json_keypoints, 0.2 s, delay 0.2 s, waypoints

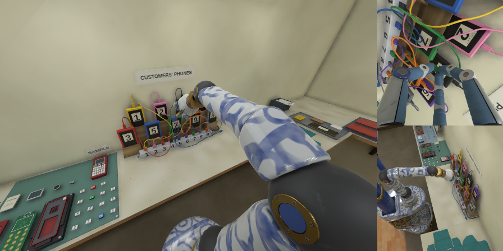R 532 -100 225, 80 0 -60, 60 -4 80, 9, tips 0 -22 146, 7 2 145, -8 3 145. Base. Head -26 35. Camera 19 112 516, 74 -36 -57, -44 -90 0
{"arm": {"points": [436.6, -99.7, 297.4, 523.6, -99.1, 213.5, 541.4, -100.3, 237.0], "thumb": [0.0, -21.9, 145.8], "index": [7.3, 2.1, 145.0], "middle": [-8.4, 2.5, 145.4]}, "base": [0.0, 0.0, 0.000], "head": [-0.456, 0.607]}

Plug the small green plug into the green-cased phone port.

{"arm": {"points": [454.1, -76.3, 249.2, 564.3, -78.8, 200.6, 571.1, -79.4, 220.8], "thumb": [0.0, -9.2, 140.1], "index": [-8.8, -5.3, 134.7], "middle": [9.0, -5.4, 134.1]}, "base": [0.6, -0.8, 0.000]}
